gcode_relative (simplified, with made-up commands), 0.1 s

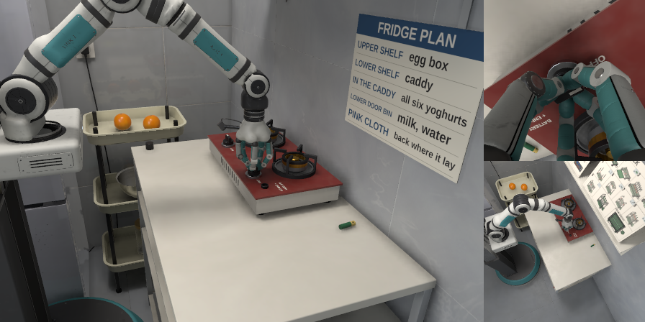R 640 -98 104, 0 0 -100, 100 5 0, 13, tips 0 -6 144, 12 -6 142, 8 17 145, -8 16 145, -12 -7 142. Base. Camera 236 -1107 626, 31 85 -42, 94 -34 2

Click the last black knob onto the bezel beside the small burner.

G91 G1 X-0.2 Y0.1 Z0.5 A0.0 B0.0 C0.0 S12.4
M100 (index) 2.1 -0.1 0.2
M100 (middle) 0.1 1.2 -0.8
M100 (ring) -1.1 1.2 0.1
M100 (little) -2.1 -0.1 0.1
